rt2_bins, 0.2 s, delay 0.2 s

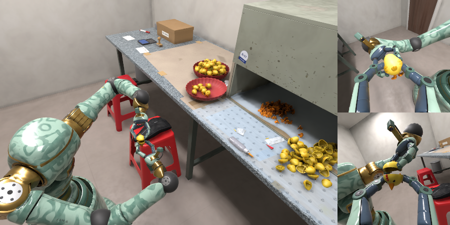R 383 127 859, -75 62 24, 55 77 -32, 22, tips 0 -17 96, 0 17 97. L 375 140 875, 26 -88 -40, -96 -21 -16, 22, tips 0 15 95, 0 -17 96. Camera 610 -350 1411, -19 76 -62, 97 24 -1

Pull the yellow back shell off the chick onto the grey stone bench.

0 128 128 128 128 128 128 231 128 125 130 128 132 131 132 140 136 128 129 134 232 128 133 132 128 122 136
